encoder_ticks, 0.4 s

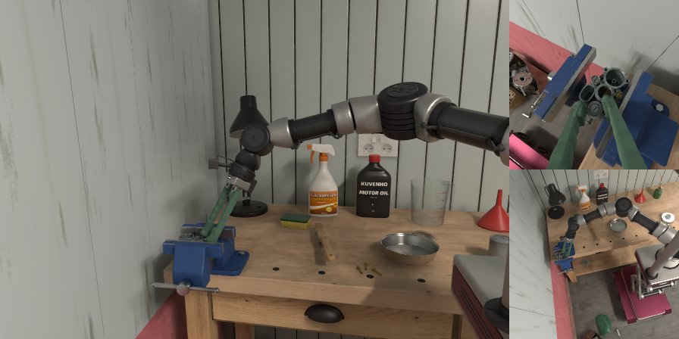R joints -35 77 68 65 -51 50 -46, 283 699 1004, -28 43 -86, 76 65 8, 25. Torso joints 309. Camera -536 391 1356, 95 22 -22, 22 -98 -3
1654,2926,2820,2786,1471,2617,1527,25,309

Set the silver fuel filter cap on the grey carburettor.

1652,2932,2829,2769,1484,2639,1510,22,309
